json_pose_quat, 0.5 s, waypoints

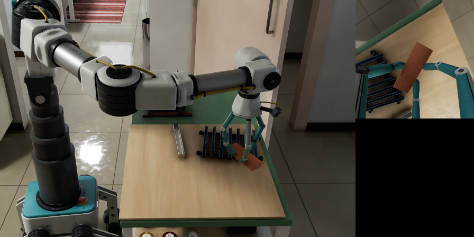R 618 -421 111, 1 -1 -100, -92 -40 -1, 41, tips 0 -30 199, 21 14 199, -20 15 199. Camera 263 -1342 840, 14 83 -53, 99 -16 2
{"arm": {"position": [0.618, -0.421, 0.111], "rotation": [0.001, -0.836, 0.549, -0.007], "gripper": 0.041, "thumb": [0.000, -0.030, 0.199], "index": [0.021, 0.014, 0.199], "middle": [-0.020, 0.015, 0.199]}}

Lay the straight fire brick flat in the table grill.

{"arm": {"position": [0.546, -0.270, 0.137], "rotation": [0.000, -0.792, 0.611, 0.000], "gripper": 0.026, "thumb": [0.000, -0.018, 0.196], "index": [0.013, 0.007, 0.196], "middle": [-0.011, 0.004, 0.195]}}
